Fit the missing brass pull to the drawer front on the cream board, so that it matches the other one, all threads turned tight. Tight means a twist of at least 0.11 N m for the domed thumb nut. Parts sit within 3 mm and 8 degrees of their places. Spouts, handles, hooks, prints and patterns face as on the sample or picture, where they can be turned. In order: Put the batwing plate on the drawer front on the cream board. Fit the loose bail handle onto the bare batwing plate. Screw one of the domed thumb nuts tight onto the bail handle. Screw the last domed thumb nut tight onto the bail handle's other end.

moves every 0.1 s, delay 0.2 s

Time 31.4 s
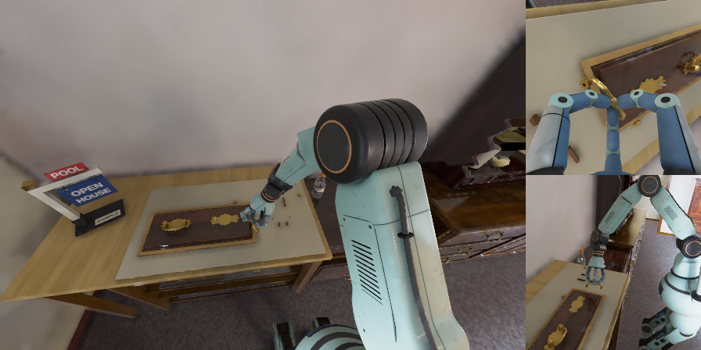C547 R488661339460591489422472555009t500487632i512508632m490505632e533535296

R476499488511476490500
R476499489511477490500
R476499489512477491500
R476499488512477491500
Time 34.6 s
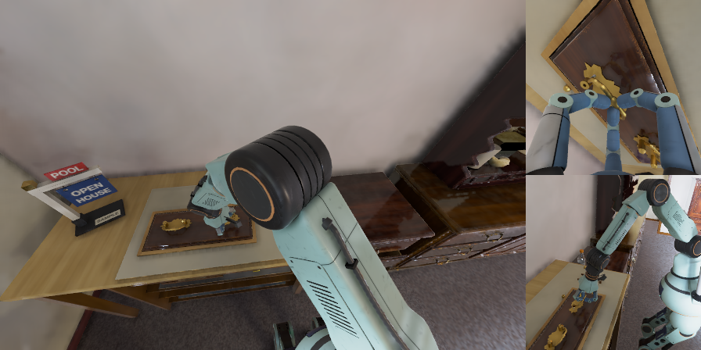C547 R460665341501596528418517446009t500487632i513507632m491505632e506541287

hold
R499501499
R500501500
R501501500
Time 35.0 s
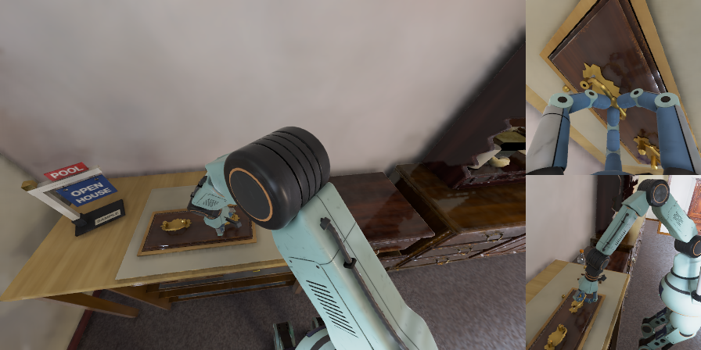C547 R460666341501596528418517446009t500487632i513507632m491505632e506541287

hold
R501500500
R500501500
hold
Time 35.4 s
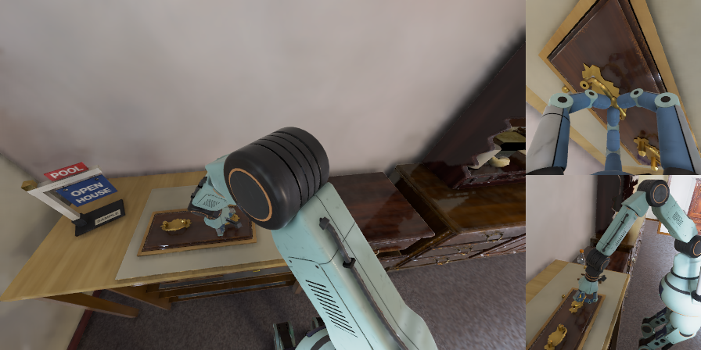C547 R460666341501596528418517446009t500487632i513507632m491505632e506541287

R499500499
R499500499
R500501500
R501501500
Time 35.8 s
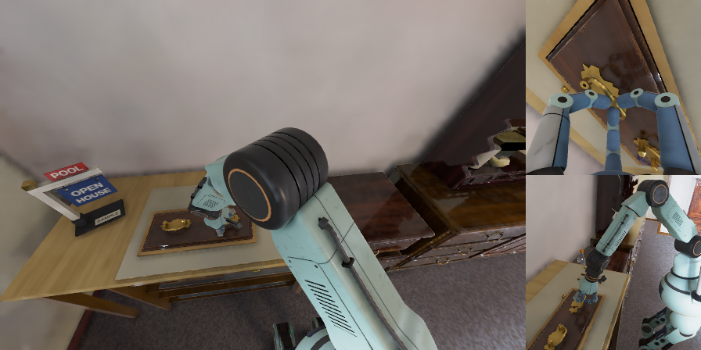C547 R460667340501596528418517446009t500487632i513507632m491505632e505542287

R501502501
R500502501
R500501500
hold
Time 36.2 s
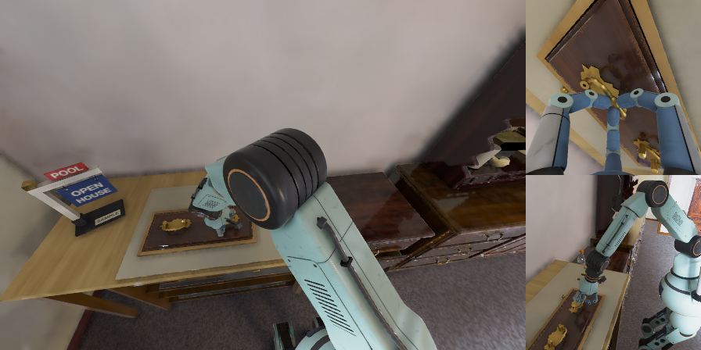C547 R460668341501596528418517446009t500487632i513507632m491505632e505542288

hold
R500500500
R500502500
R500504500
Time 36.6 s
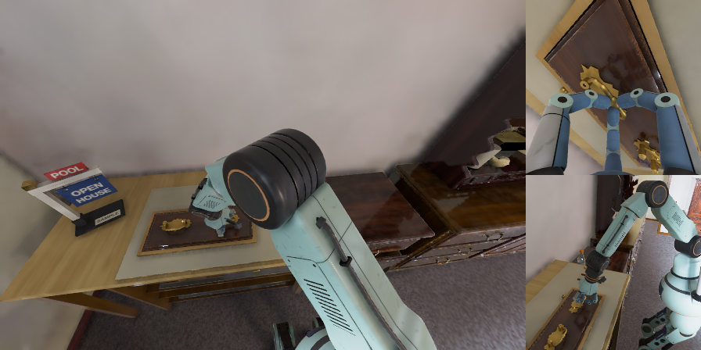C547 R460668341501596528418517446009t500487632i513507632m491505632e505542288

R500505500
R500505500
R500503500
hold
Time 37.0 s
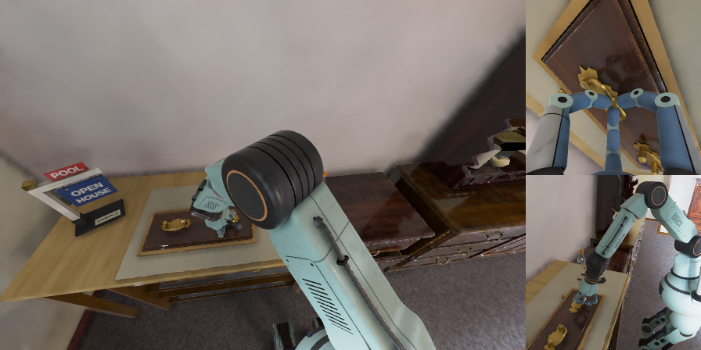C547 R460670341501596528418517446009t500487632i513507632m491505632e504544288

hold
R500500500t500503498i497497498m502501500
Rt500501500i499500500m500499500
Rt500498500i502501500m498501500
Rt500495500i504502500m496502500
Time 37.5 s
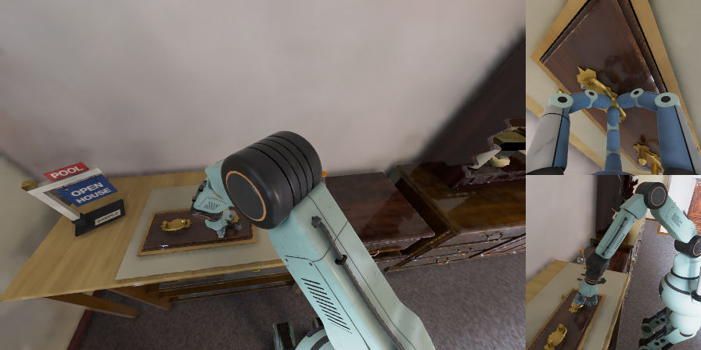C547 R460670341501596528418517446010t500487633i513508632m491505632e504544288

Rt500492500i506503500m492505500
Ri506503500
Rt500497500i502501500
hold
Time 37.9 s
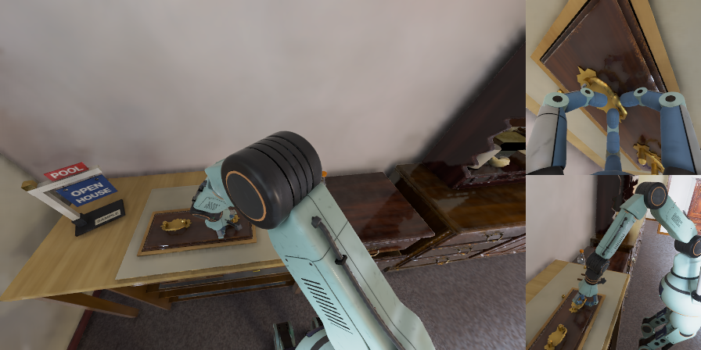C547 R460670341501596528418517446024t500480633i519510633m484508632e504544288

Ri499500500
Ri499500500m499501500
R500497500
R500491500
R501483500497500500500
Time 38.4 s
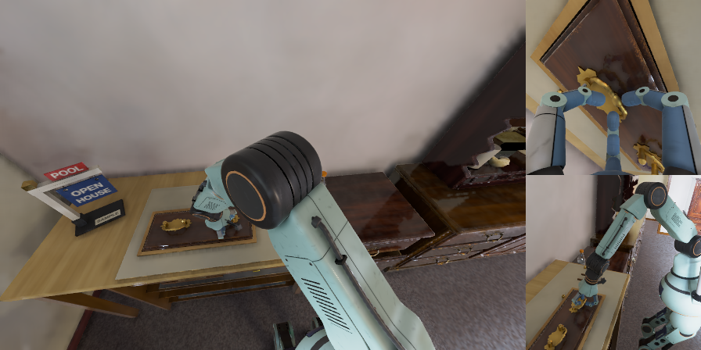C547 R460670341501596528418517446026t500479633i519511633m482510632e504543288

R501475501490500500500
R500473502483500501500
R499478502480500501500
R499485501484500501500
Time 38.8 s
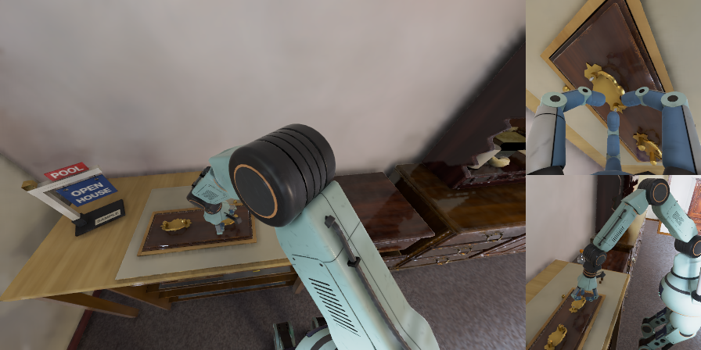C547 R460660341501599515418509444026t500479633i518511633m482510632e508540288

R499494500492500501500
hold
hold
hold
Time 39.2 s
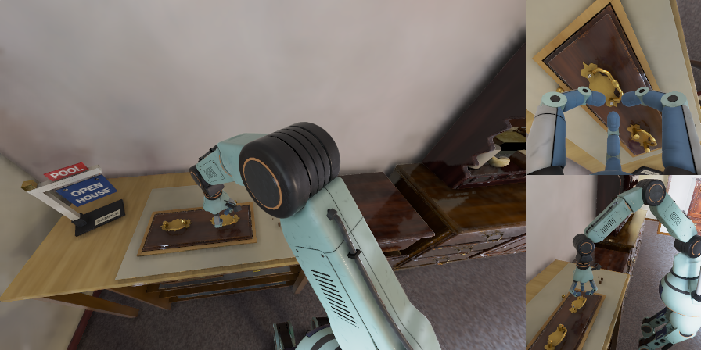C547 R460656341500600500418500443026t500479633i518511633m482510632e510542291

Rt500493506i506503506m494504506
Rt500475515i522513515m478513515
Rt500456514i537522515m463522515
Rt500453507i543525507m457525507
Rt500467499
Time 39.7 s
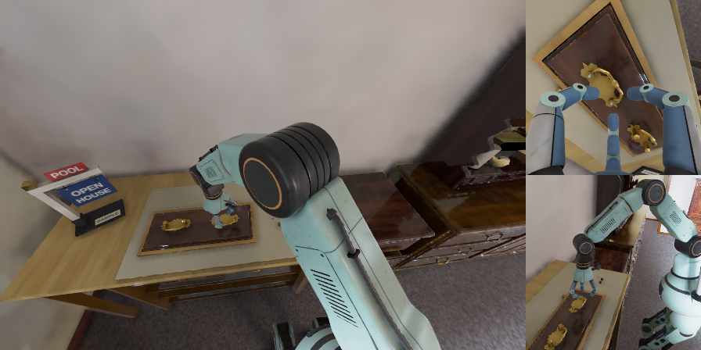C547 R460656341500600500418500443059t500462645i532519644m468519644e510542291

Rt500482497i517509497m483510497
hold
hold
Rt500499500
